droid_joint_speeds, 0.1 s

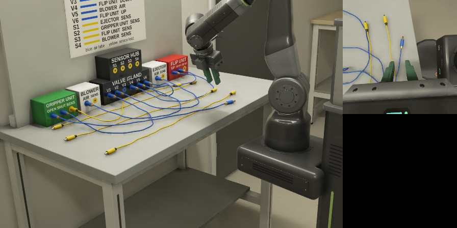R joints -27 14 115 -24 62 127, 379 3 113, 3 -40 -92, -100 -6 0, 26. Torso joints 406. Base. Camera -733 1213 589, 70 -63 -35, -68 -73 -4

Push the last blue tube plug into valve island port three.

[0.59, 0.06, 0.22, -0.11, -0.30, 0.13, 0.76, 0.000, 0.000, 0.000, 0.00]
